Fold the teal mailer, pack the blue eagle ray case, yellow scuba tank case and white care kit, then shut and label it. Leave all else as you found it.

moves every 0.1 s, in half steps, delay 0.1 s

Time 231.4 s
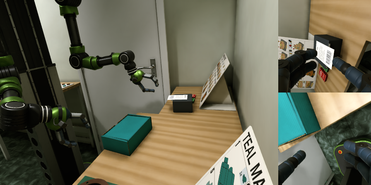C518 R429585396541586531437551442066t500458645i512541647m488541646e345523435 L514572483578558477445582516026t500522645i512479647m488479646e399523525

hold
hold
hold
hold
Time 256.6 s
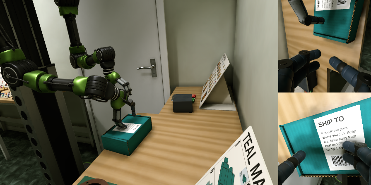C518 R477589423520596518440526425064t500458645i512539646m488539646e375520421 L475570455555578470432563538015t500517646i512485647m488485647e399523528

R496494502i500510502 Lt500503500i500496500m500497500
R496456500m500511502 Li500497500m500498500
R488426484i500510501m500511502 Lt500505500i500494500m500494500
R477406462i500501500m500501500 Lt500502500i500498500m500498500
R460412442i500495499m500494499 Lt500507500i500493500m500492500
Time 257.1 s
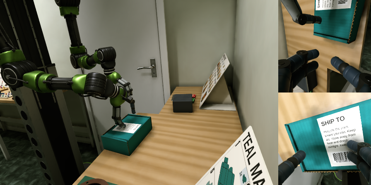C518 R477584423520596519440527425073t500458645i512548648m488549648e373521421 L476570455554578470432562539022t500520646i512481647m488481647e399523528

R453422427502500499500i500493499m500492498 Lt500502500i500498500m500498500
R451430419 Lt500509500i500491500m500491500
R456436419 Lt500507499
R468454440m500499500
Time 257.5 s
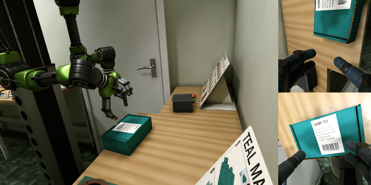C518 R470570412521596520441529425067t500458645i512542647m488542647e368521420 L476570455555578470432562539033t500526646i512476647m488476647e399523529

hold
hold
hold
hold
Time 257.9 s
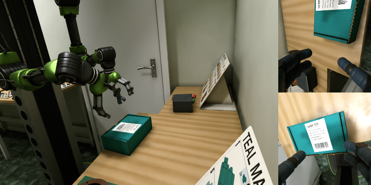C518 R466564404521596521440529425066t500458645i512542647m488541646e367521418 L476570455554578470432562539045t500531645i512470647m488470647e399523529

hold
R498500501
R496500500 L496498502
hold
hold
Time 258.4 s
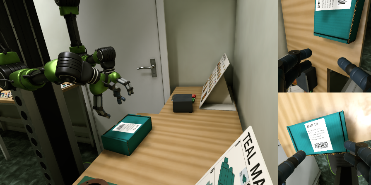C518 R466564404521596520440529425066t500458645i512542647m488541646e367521418 L476570455554578470432562539045t500532645i512470647m488470647e399523529

hold
L498500501
hold
hold
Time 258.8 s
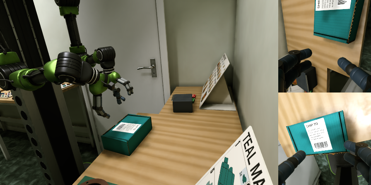C518 R466564404521596520440529425066t500458645i512542647m488541646e367521418 L476570455555578470432562539045t500532645i512470647m488470647e399523529

hold
hold
hold
hold
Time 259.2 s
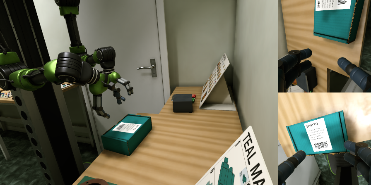C518 R466564404521596520440529425066t500458645i512542647m488541646e367521418 L476570455554578470432562539045t500532645i512470647m488470647e399523529

done
